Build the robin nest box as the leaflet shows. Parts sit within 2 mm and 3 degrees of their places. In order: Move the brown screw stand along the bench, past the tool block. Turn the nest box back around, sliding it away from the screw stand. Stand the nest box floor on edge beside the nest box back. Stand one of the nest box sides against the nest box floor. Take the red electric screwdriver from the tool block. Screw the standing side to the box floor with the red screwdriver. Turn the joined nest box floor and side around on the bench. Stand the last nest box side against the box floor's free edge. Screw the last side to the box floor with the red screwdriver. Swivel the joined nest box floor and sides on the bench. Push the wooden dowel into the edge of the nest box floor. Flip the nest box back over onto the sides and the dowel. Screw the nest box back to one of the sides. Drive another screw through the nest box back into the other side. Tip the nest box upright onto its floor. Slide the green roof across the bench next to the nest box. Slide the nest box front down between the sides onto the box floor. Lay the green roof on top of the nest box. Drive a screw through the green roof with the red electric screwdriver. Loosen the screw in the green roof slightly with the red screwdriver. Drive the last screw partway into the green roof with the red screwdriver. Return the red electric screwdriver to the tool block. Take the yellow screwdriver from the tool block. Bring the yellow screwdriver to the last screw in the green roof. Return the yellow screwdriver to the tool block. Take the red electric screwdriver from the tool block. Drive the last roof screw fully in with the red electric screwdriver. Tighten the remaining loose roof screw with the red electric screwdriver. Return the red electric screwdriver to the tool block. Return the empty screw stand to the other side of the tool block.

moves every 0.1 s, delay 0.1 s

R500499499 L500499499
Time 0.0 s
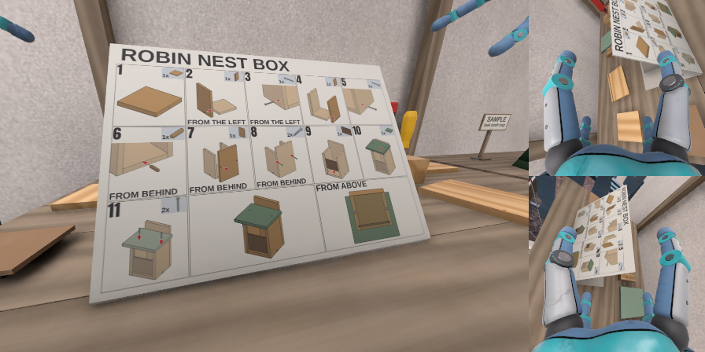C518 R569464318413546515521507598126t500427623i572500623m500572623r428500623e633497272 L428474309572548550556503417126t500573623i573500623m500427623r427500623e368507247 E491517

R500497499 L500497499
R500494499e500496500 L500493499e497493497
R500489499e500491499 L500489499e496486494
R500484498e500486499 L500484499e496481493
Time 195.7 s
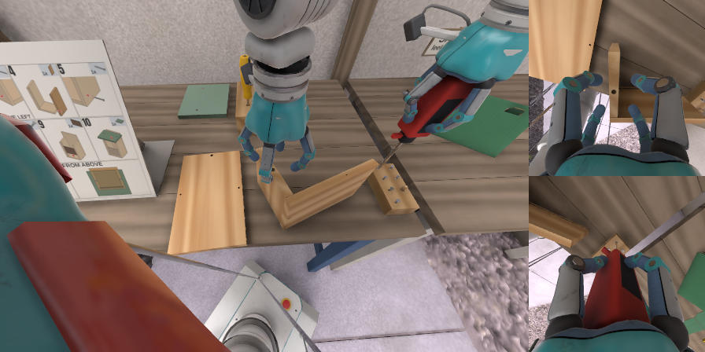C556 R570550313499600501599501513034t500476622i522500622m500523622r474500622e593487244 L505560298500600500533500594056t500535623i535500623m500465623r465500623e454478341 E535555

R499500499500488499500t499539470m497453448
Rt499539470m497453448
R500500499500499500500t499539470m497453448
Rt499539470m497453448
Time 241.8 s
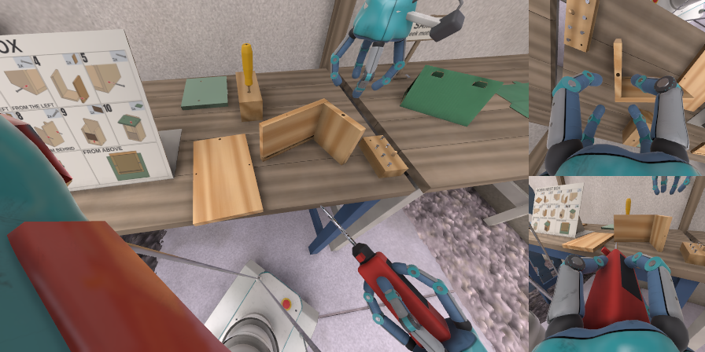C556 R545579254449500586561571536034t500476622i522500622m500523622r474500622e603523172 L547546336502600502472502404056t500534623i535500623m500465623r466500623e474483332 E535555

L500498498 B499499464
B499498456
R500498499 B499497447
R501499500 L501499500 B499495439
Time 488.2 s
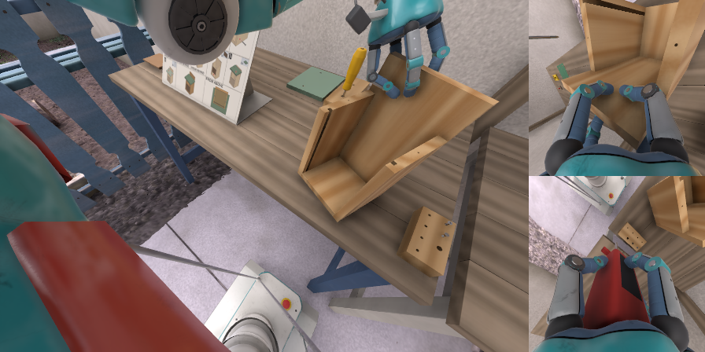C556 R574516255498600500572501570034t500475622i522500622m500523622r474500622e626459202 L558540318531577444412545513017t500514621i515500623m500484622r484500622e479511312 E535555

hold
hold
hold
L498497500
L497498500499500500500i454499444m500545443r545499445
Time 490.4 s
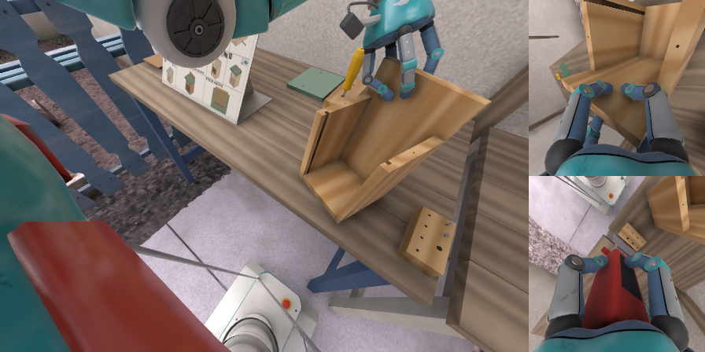C556 R574516255498600500572501570034t500475622i522500622m500523622r474500622e626459202 L557541318533575443413547512023t500517622i518500623m500481623r480500623e478512312 E535555

Lt500510500i512500499m500490499r491500499
Lt500514501i515500500m500486500r486500500
Lt500511501i511500500r487500500
Lm500494501r494500501
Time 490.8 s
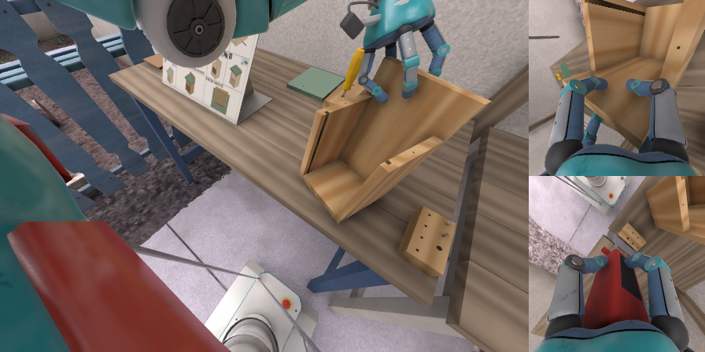C556 R574516255498600500572501570034t500475622i522500622m500523622r474500622e626459202 L557541318533575443413547512047t500530623i530500623m500469623r469500623e478512312 E535555

Li502500500m500499500r499500500
hold
Lr501500500
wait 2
L497494502
L495489506
L492483511501499499500
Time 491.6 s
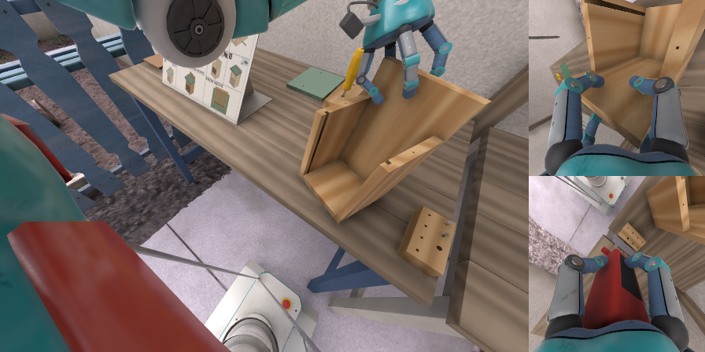C556 R574516255498600500572501570034t500475622i522500622m500523622r474500622e626459202 L557539319533575443413547512050t500531623i532500623m500468623r468500623e478511313 E535555

L489479513502498498500
L488476513505496497500
L487475511507494496500e480502512
L487478506509492495500e476507509
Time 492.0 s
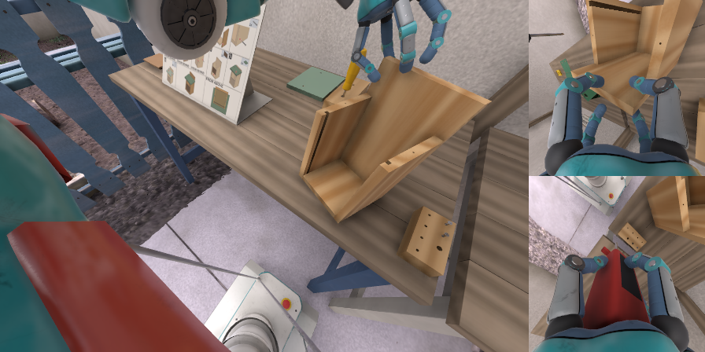C556 R574516255498600500572501570034t500475622i522500622m500523622r474500622e626459202 L553531325538577448414550511050t500531623i532500623m500468623r468500623e472511317 E535555

L488481502511491494500
L489483499512490494500
L490483499512490493500
L490484499512489493500
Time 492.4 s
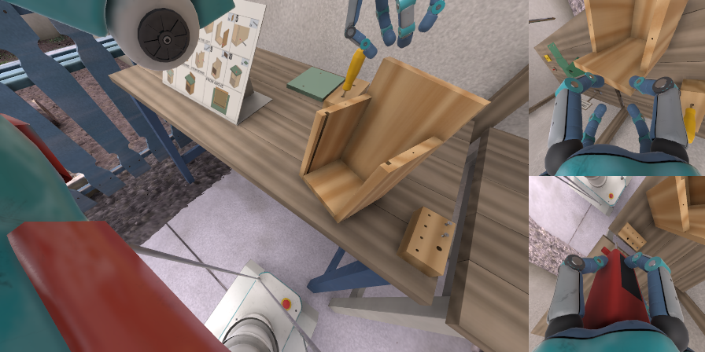C556 R574516255498600500572501570034t500475622i522500622m500523622r474500622e626459202 L548523327551580467417556507050t500531623i532500623m500468623r468500623e463517317 E535555

L490484499512489493500
L491485498511491494500
L493488498509493495500
L495491499507495497500
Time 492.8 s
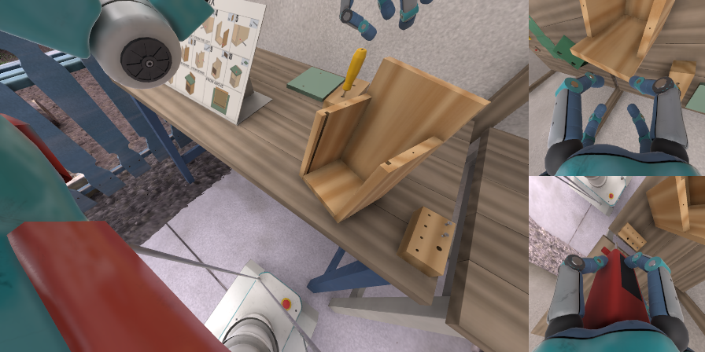C556 R574516255498600500572501570034t500475622i522500622m500523622r474500622e626459202 L545517327562578489422563506050t500531623i532500623m500468623r468500623e457521316 E535555

L496494499504496498500
L498496499502498499500
L499498499
hold
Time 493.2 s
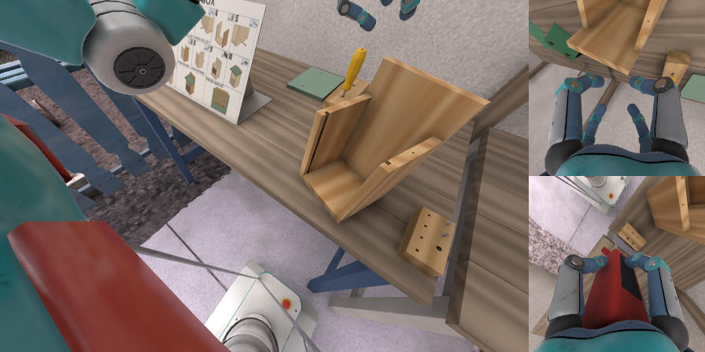C556 R574516255498600500572501570034t500475622i522500622m500523622r474500622e626459202 L544516327564576496424565505050t500531623i532500623m500468623r468500623e456522316 E535555

hold
Le495496506
Le485487518
Le478479527
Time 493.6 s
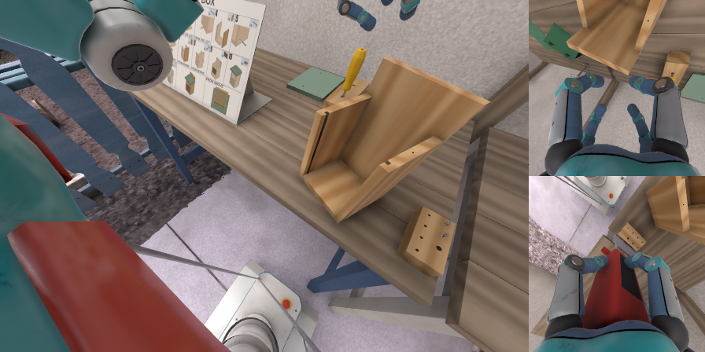C556 R574516255498600500572501570034t500475622i522500622m500523622r474500622e626459202 L544516327564577496424564506050t500531623i532500623m500468623r468500623e453519319 E535555

L499498500e477474528
Le479471526
Le480468525
Le482466523
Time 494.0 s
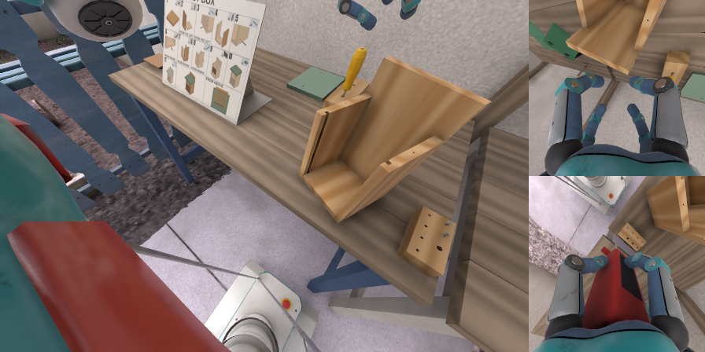C556 R574516255498600500572501570034t500475622i522500622m500523622r474500622e626459202 L544515327564577496424564506050t500531623i532500623m500468623r468500623e445507331 E535555

Le485464520
Le488464517
Le489461516
Le492464513
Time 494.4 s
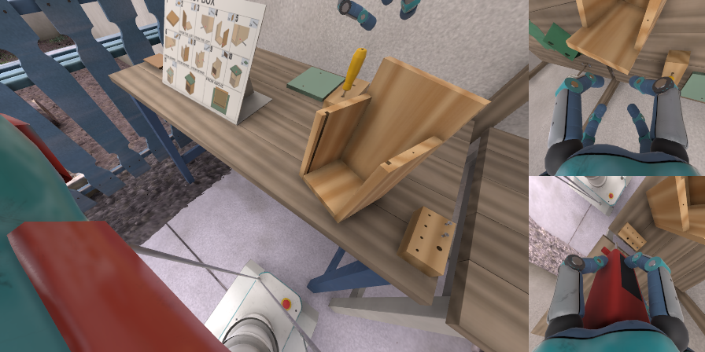C556 R574516255498600500572501570034t500475622i522500622m500523622r474500622e626459202 L544516327564577496424564506050t500531623i532500623m500468623r468500623e440495337 E535555

hold
hold
hold
hold
B500500498
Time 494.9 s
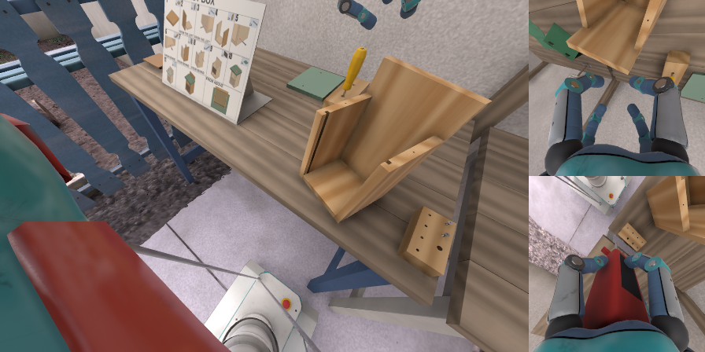C556 R574515255498600500572501570034t500475622i522500622m500523622r474500622e626459202 L544515327564576496424564506050t500531623i532500623m500468623r468500623e439486340 E535555

B500500493
B499500486
L499498499 B498500479
B498499474
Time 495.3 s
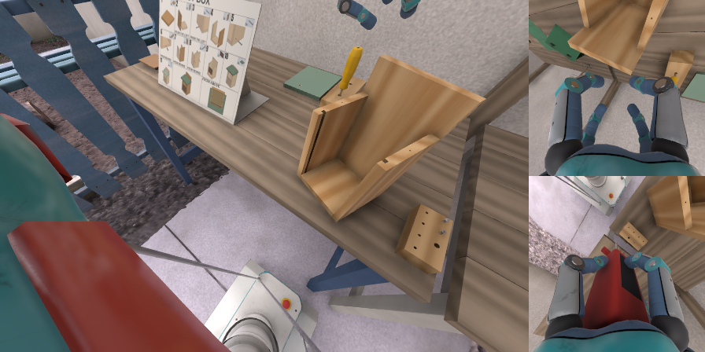C556 R574515255498600500572501570034t500475622i522500622m500523622r474500622e625459202 L544516327564577496424564506050t500531623i532500623m500468623r468500623e438486340 E535555

L499498498 B498498469
R500498499 B497497464
L501499500 B497496458
B497495452
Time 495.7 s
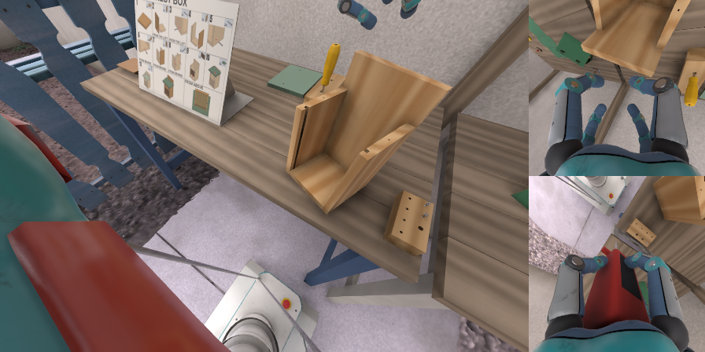C556 R574515255498600500572501570034t500475622i522500622m500523622r474500622e626459202 L544515327564576496424564506050t500531623i532500623m500468623r468500623e439486340 E535555

B496493448
B496492443
L500499499 B496490436
R500498499 B495488431
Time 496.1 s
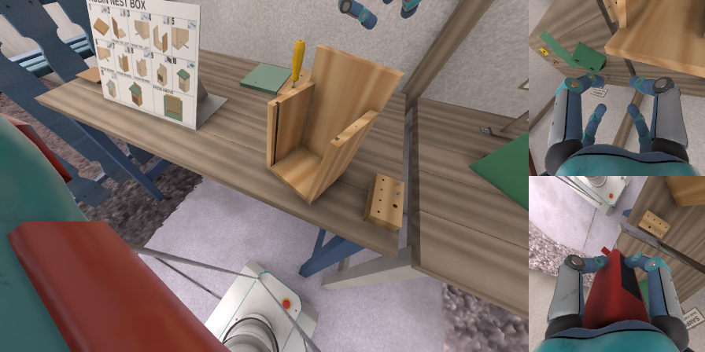C556 R574515255498600500572501570034t500475622i522500622m500523622r475500622e626459202 L544515327564576496424564506050t500531623i532500623m500468623r468500623e439486340 E535555

R501498499 B495487427
B496485420
B496482416
L501499500 B496480414
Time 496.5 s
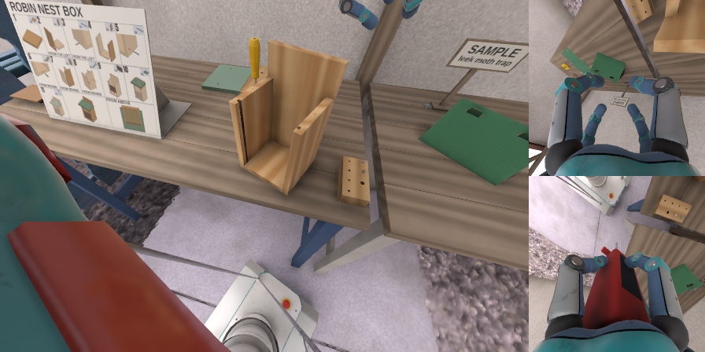C556 R575515254498600500572501570034t500475622i522500622m500523622r475500622e626459202 L544515327564577496424564506050t500531623i532500623m500468623r468500623e439486340 E535555

B497478409
B498476405
B498473407
L501499500 B498471409
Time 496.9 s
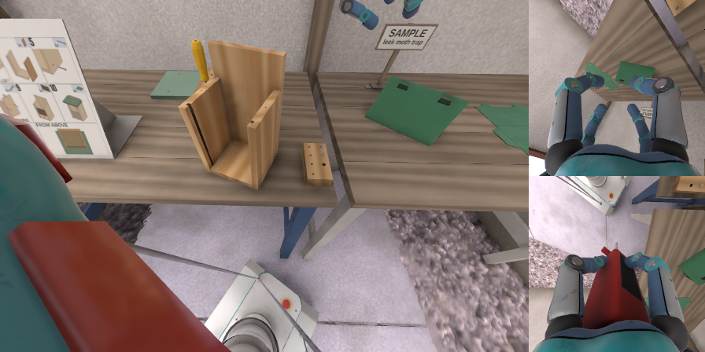C556 R575515254498600500572501570034t500475622i522500622m500523622r475500622e626459202 L544515327564577496424564506050t500531623i532500623m500468623r468500623e439486340 E535555

B498468410
R500498499 B498465414
B497463416
B497460418
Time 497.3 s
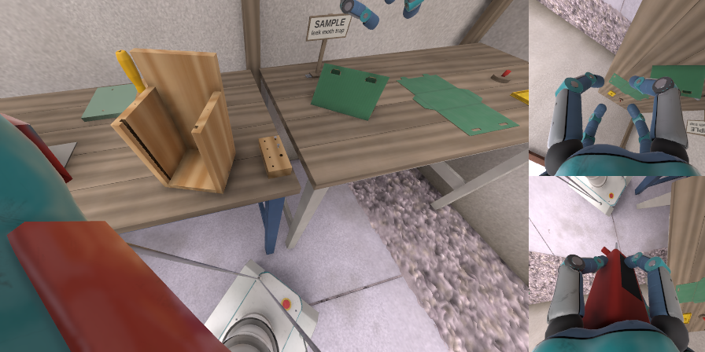C556 R575516254498600500572501570034t500475622i522500622m500523622r475500622e626459202 L544515327564577496424564506050t500531623i532500623m500468623r468500623e439486340 E535555

B496458418
B496455421
B496452427
B496449423
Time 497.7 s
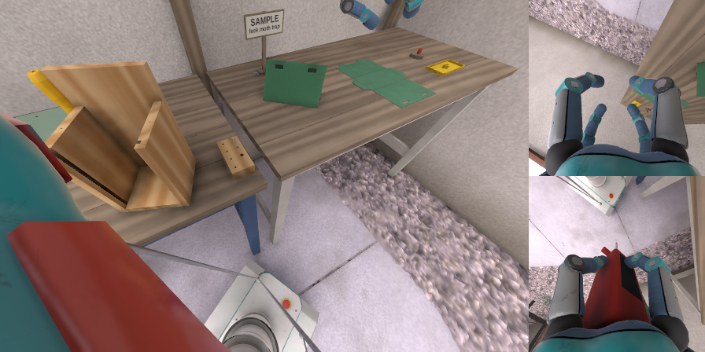C556 R575515254498600500572501570034t500475622i522500622m500523622r475500622e626459202 L544515327564577496424564506050t500531623i532500623m500468623r468500623e440486340 E535555

B496446431
R501498500 B496443442
B496440445
B495438441
